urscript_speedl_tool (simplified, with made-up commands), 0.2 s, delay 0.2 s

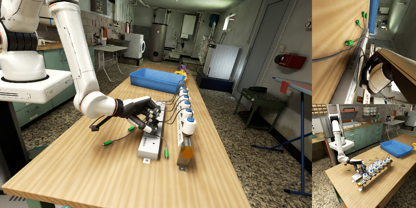R 54 362 541, 84 52 -14, 23 -11 97, 0, tips 23 57 155, 27 74 157, 9 61 105, -14 57 93, -30 56 84. Base. Camera 421, 5 42 91, 99 -12 0

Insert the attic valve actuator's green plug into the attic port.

speedl(in_tool([-0.021, -0.040, 0.036, -0.01, 0.30, -0.18]), a=5)
rq_move(244)
set_thumb([0.000, -0.054, -0.003])
set_index([-0.007, 0.052, -0.004])
set_middle([0.000, 0.000, 0.000])
set_ring([0.000, 0.000, 0.000])
set_little([0.000, 0.000, 0.000])
set_base([0.000, 0.000, 0.00])
